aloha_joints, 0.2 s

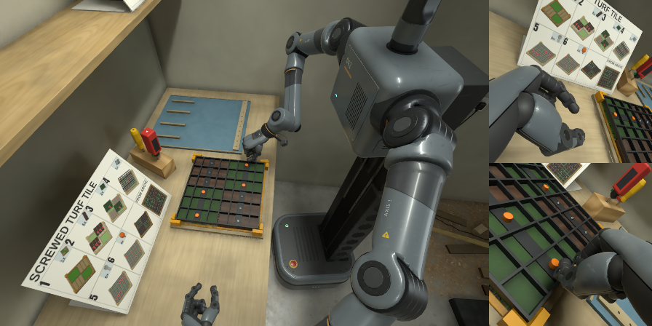R joints 24 64 -86 126 -16 -63 98, 388 -130 921, 7 0 -100, 99 9 7, 0, tips 38 61 108, 25 44 60, 6 40 65, -13 37 59. L joints 36 68 -83 48 10 67 134, 544 404 1010, -16 -90 -41, -98 10 18, 11, tips 17 -27 123, 25 -65 125, 6 -44 75, -13 -40 67. Torso joints 827. Base. Camera 448 561 1726, -3 -63 -77, -100 5 0
[0.625, 1.194, -1.442, 0.836, 0.166, 1.175, 2.336, 0.11, 0.017, -0.027, 0.123, 0.025, -0.065, 0.125, 0.006, -0.044, 0.075, -0.013, -0.040, 0.067, 0.422, 1.110, -1.501, 2.196, -0.284, -1.095, 1.708, 0.00, 0.038, 0.061, 0.108, 0.025, 0.044, 0.060, 0.006, 0.040, 0.065, -0.013, 0.037, 0.059, 0.827, 0.000, 0.000, 0.000]

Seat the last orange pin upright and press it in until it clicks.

[0.625, 1.194, -1.442, 0.835, 0.166, 1.175, 2.336, 0.11, 0.016, -0.026, 0.123, 0.025, -0.066, 0.125, 0.006, -0.044, 0.074, -0.013, -0.040, 0.067, 0.422, 1.100, -1.502, 2.187, -0.283, -1.096, 1.707, 0.00, 0.038, 0.064, 0.106, 0.025, 0.043, 0.059, 0.006, 0.040, 0.065, -0.013, 0.037, 0.060, 0.827, 0.000, 0.000, 0.000]
